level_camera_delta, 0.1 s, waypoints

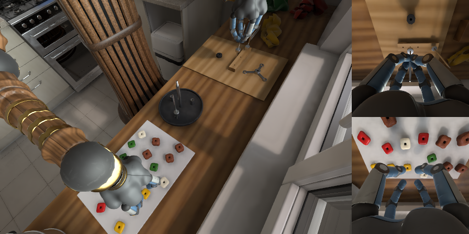R -179 543 68, 0 100 0, 99 0 13, 41, tips 0 -30 179, 30 0 179, 0 30 179, -30 0 179. L 249 480 689, 0 100 0, -12 0 99, 0, tips 0 9 179, 9 0 178, 0 -10 179, -9 0 179. Camera 637, -10 86 51, 99 11 0

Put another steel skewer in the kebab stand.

R500501499499499499500t500500500i500500500m500500500r500500500 L415494445500498500500t500488492i484500490m500519488r517500489
